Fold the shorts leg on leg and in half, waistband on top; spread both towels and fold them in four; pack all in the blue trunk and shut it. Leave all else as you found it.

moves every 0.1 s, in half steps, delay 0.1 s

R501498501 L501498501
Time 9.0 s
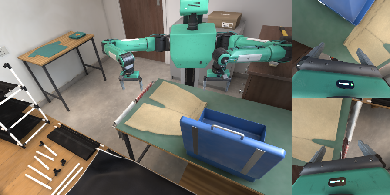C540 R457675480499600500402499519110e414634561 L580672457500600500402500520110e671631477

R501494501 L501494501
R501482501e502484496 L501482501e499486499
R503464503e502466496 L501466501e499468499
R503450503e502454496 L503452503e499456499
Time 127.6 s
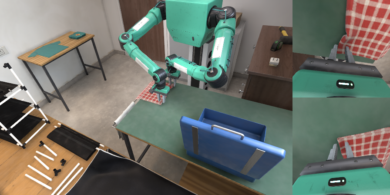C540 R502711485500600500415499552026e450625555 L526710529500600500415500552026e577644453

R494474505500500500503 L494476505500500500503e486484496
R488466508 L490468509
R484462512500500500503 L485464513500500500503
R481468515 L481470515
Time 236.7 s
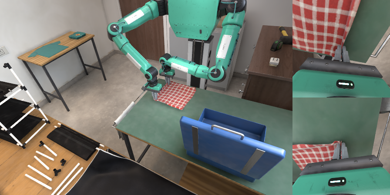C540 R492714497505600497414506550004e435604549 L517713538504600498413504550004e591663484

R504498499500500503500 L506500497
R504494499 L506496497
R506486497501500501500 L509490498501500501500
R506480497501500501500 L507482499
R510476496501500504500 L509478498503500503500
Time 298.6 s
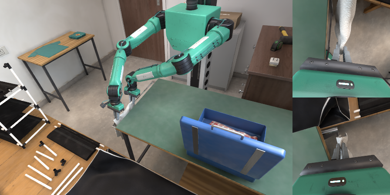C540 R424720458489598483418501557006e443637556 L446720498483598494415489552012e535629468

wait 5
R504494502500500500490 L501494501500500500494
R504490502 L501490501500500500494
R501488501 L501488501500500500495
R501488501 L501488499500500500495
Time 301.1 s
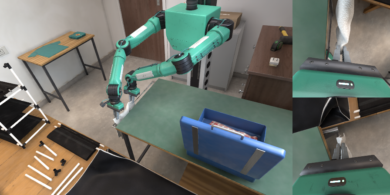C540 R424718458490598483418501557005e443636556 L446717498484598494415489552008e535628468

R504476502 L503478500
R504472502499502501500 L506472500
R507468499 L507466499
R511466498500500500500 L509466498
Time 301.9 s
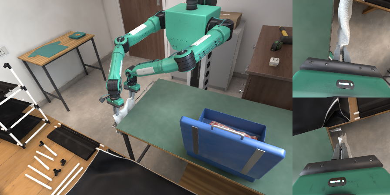C540 R426707457489598482418501558005e441630557 L449707497483598494415489552008e538621464

R536474481 L535474482e530484473
R538478479 L539478481e530486473
R539484481 L539486478e530488473
R539492481 L538492479
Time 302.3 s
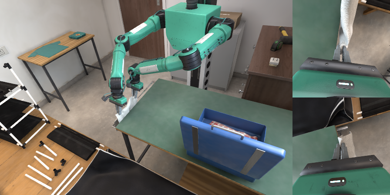C540 R433702453489598482418501558005e443627554 L455702493483598494415489552008e544616458

R538494479 L536494481
R539496478 L538496479
R539500481 L539502481
R539502481 L538504479
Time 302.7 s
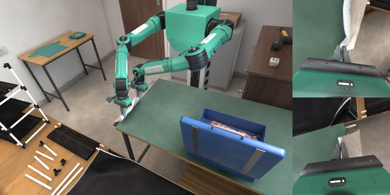C540 R441702448489598482418501558005e447627549 L463701488483598494415489552008e551614452

R538504479 L538506479
R536506481 L538506479e529500482
R533508483 L535508482e526500484
R532510485 L530510486e523500487
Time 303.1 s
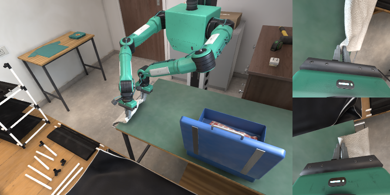C540 R449703443489598482418501558005e453628544 L471702483483598494415489552008e558614448

R529518487 L526518487
R522520488 L522520488
R517522492 L519522491
R514520495 L516520494
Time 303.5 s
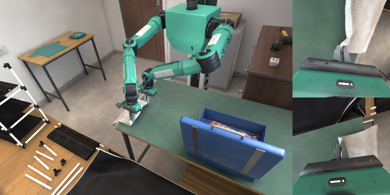C540 R454707440489598482418501558005e458631540 L476706480483598494415489552008e563615445

R511516498 L511518498
R507510499 L507512499
R503506500
L501500499
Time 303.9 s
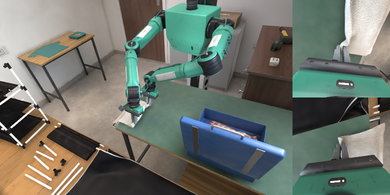C540 R457711438489598482418501558005e461633539 L479710479483598494415489552008e565617444

R503498503
L501498501
hold
hold
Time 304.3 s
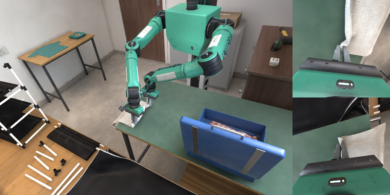C540 R457711438489598482418501558005e461634539 L479710478483598494415489552008e565618444

L500498503
L498498504
hold
hold
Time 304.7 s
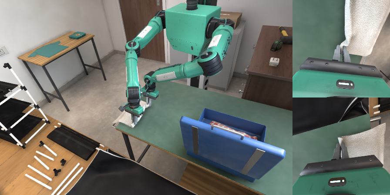C540 R457711438489598482418501558005e461633539 L479710479483598494415489552008e564618444

hold
hold
R501498501499500499507 L501498501
R503498503500500500510 L503498500500500500510
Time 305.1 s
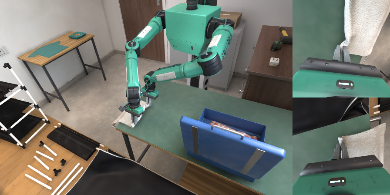C540 R457711438489598482418501558005e461633538 L479710479483598494415489552008e564618445

R504498502500500500504
R506496500500500500503 L504498502
L506496500
R504496502500500500512 L504496499500500500507
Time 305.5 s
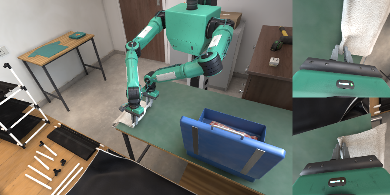C540 R457711438489598482418501558013e462634538 L479710479483598494415489552018e565618444

R504494502 L503496500
R503492503499500499503 L503494503500500500504
R501486504 L503488503
R501482507499500501504 L503482503500500500503
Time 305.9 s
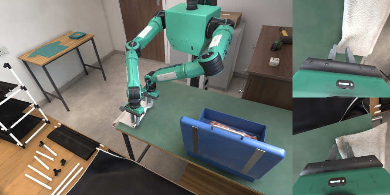C540 R458711438490598482418502558028e462633538 L480710478483598495415489552029e566617444

R502476509 L504476504
R501474510500500500504 L504474504500500500504
R502474509 L503476506
R501478507 L500478506499500499500e493482504
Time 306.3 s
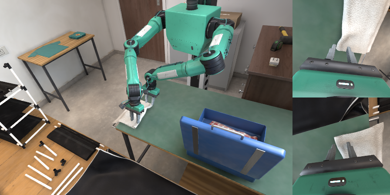C540 R458706439489598482418502558036e459630540 L480705478483598495415488552036e567615443

R491480508497500497500 L493480507497500497500
R480482513496500493500 L482484510496500496500
R466484520496500493500 L468486518493500495500
R459486523496500493500 L459486523493500495500
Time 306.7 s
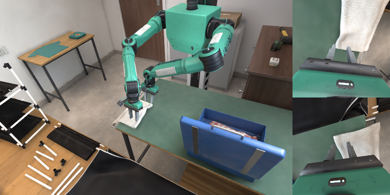C540 R456702440491598480418504558036e455629542 L479702480485599493415491552036e564612445

R452488527496500493500 L452486527493500495500
R446488530496500493500 L448488529493498495500
R447490531496500493500 L447490531493498495500e437502544
R449494530496500493500 L449494530495500494500e443502544
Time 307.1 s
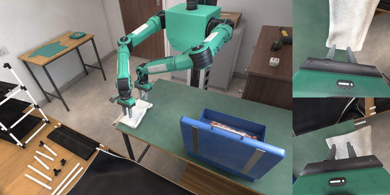C540 R446700445497597478419510557036e447628549 L469699485489599488415497552036e553611452

R455498528493500493500 L455498528495500494500e444506545
R456504526493500490500 L459502526493500493500
R459510526493500490500 L462508524492500491500
R456516526492500488500 L462516526492500488500
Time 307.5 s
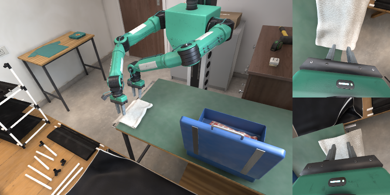C540 R436700451503596474420518557036e441630557 L459699491494598484414503552036e541612461

R459522526492500488500 L462522526492500488500
R458528528492500488500 L462526526492500488500
R463528525493500490500 L466526522493500490500
R466526522495500491500 L472526520495500491500
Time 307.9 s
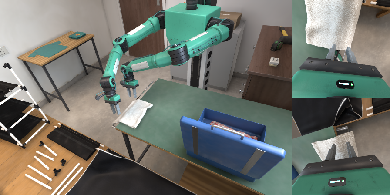C540 R426705457511594468422528555036e437635564 L450704496503598478415514551036e529617474

R477522516496500493500 L479520516495500494500
R484516512 L487514512
R493506507499500499500 L494506505499502499500
hold
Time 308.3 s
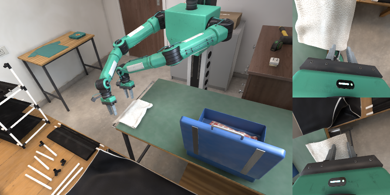C540 R420710460517592465423534554036e436639567 L444709500508596475416520550036e523623484

L503498500
hold
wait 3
L504498499
hold
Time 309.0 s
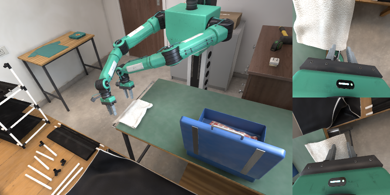C540 R420710460517592465423535554036e436640567 L444709500509596475417521551036e522624485

hold
hold
R507502499 L506502500
R510508499 L507508502
R511514501 L508514503e495508507
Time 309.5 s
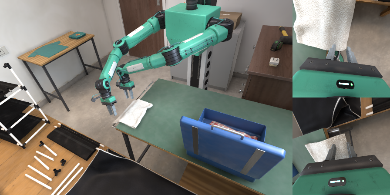C540 R420711460517592465423535554036e436640567 L444710500509596475417521551036e523624485

R511518501 L510518505499498501500
R513522499501502501500 L510520505
R511522498 L511524501
R510522496 L510522499
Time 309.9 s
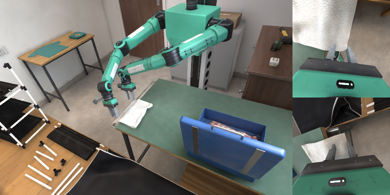C540 R422716460516592466424534555036e437642567 L446714501508596474416521550036e523625485

R509522498 L507524499
R509522498 L506522500
R509520498 L506520500
R507516499 L506516500
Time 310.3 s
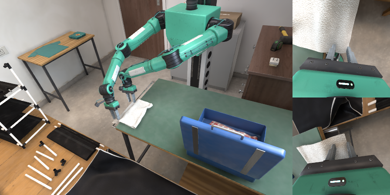C540 R423721459516592466424534555036e439645565 L447720501508596474416521550036e523629485

R507512499 L504512499
L504506499
hold
hold
